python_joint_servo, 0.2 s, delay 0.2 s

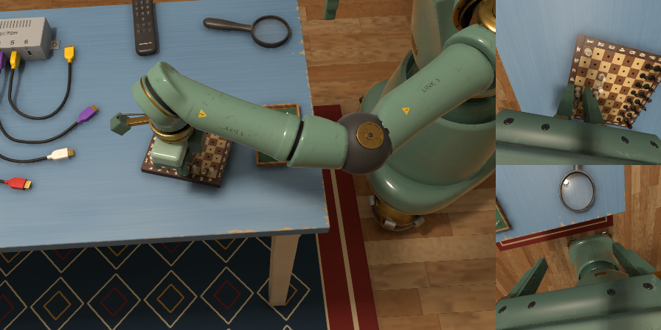R joints 141 4 -89 104 -94 104 -113, 409 54 914, 0 0 -100, 0 -100 0, 110. L joints 107 40 -70 61 124 -129 49, 689 354 813, 0 0 -100, -28 -96 0, 16. Torso joints 104. Camera 583 780 1600, -1 -47 -88, -100 6 -2
right.servo_j([2.467, 0.070, -1.559, 1.817, -1.634, 1.808, -1.976])
right.gripper.move(0.110)
left.servo_j([1.869, 0.695, -1.217, 1.068, 2.172, -2.248, 0.856])
left.gripper.move(0.016)
torso.move(0.104)

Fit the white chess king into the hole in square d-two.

left.servo_j([1.869, 0.695, -1.217, 1.067, 2.173, -2.248, 0.855])
left.gripper.move(0.000)
